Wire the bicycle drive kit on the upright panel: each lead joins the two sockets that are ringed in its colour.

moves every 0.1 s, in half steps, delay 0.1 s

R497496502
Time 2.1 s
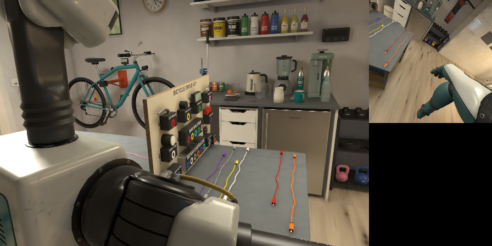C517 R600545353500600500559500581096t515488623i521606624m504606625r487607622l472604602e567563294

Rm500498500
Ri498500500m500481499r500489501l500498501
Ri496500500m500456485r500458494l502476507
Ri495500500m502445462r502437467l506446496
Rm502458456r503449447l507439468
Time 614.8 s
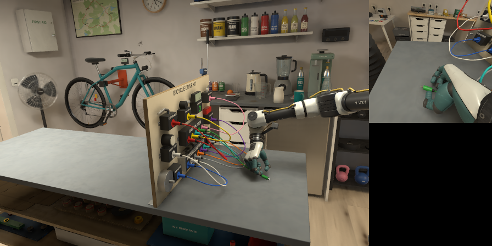C517 R577638498533587463425500434012t518527607i518566608m506544574r490540566l479539559e640565495

R501516497
R503512498
R502508496
hold
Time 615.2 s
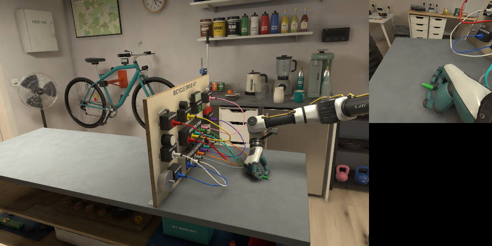C517 R577642498532587463425500434012t518528607i518566608m506544574r490540566l479539559e639570493

hold
Ri499500500
Rt499505500i500495500
hold
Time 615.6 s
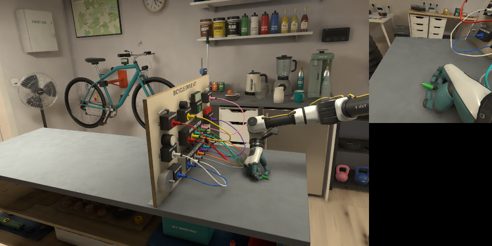C517 R577642498532587464425500434012t518527606i518566608m506544574r490540566l479539559e639570493

hold
Ri501495500
Rt500502500
Rt499499500i500495500
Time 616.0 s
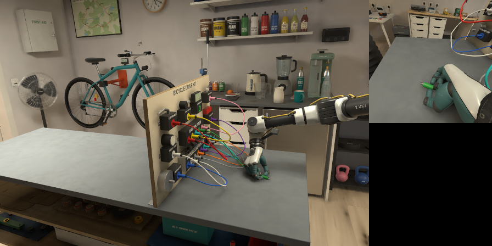C517 R577642498532587464425500434005t518532606i518561608m506544574r490540566l479539559e639570493

Rt499497500i500495500
Rt500499500i499500500
Rt500503499i500499499r500500499
Rt500506498i501497498m500500497r500500497l500500498
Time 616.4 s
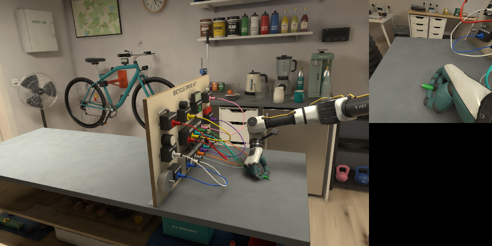C517 R576642498532587463425500434004t518531606i519556607m506544574r490540566l479539559e639571493

Rt500507498i501495498l501500497
Rm500500497r500500497
Rt500505498m500500497r500500497l501501497
Ri501494498m500500497r500500497
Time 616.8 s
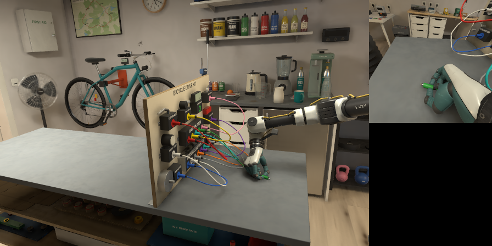C517 R576643498532587463425500434001t518534605i519557607m506544571r490540563l479539557e639571493

Rt500505498m500500497r500500497l500500498
Rm500500497r500500497l500500498
hold
Rt500507497i501493497m500500497r500501498l500501498
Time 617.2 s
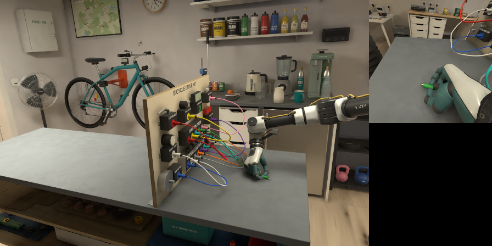C517 R576643498532587463425500434001t518534606i519556607m506544567r491540559l479540554e639571493

R503492498t500510495i501490495m500500497
R503484498
R502470499t501509496m500501498r499501499l500501499
R501456497t500506498i501493497
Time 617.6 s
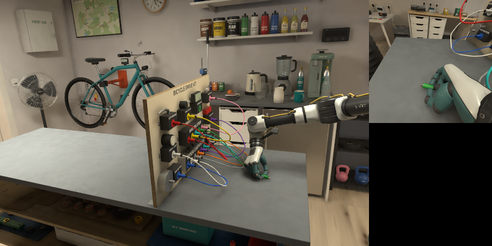C517 R577641498532587463425500434001t518535606i518556608m506544564r491541558l479541552e639569494

R506440494498500492500t500505498i501495497l500501499
R510424494496498481500r500501499
R507414500495504473500t501505498i501495497
R501412509495510468500r500502499
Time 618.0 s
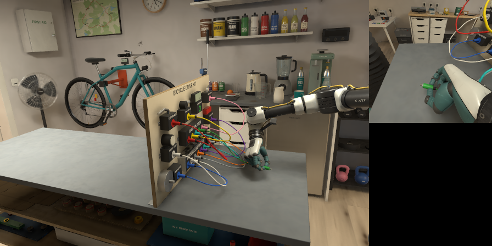C517 R578629498539584462425505434001t517534606i519556608m506545563r490542556l478542551e639560496

R490416518495520468500
R479426520499528471500i501494497
R470436520502534476500
R464442517505534481500
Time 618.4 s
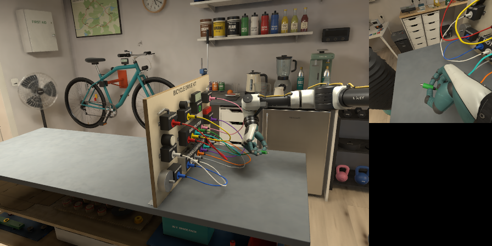C517 R575614501549574454418520446001t518534606i519556608m506545563r490543556l478542551e636557496

R461446516505536485500
R458448516508538486500
R458452516509538488500
R459456513510538489500
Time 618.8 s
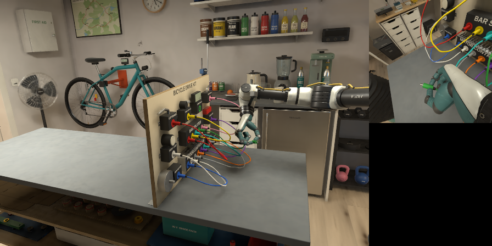C517 R566604505544571445410531468001t518534606i519556608m506545563r490543556l478542551e633557496

R458460511509538492500
R458464511509540492500
R457468510510540494500
R458472509510540494500
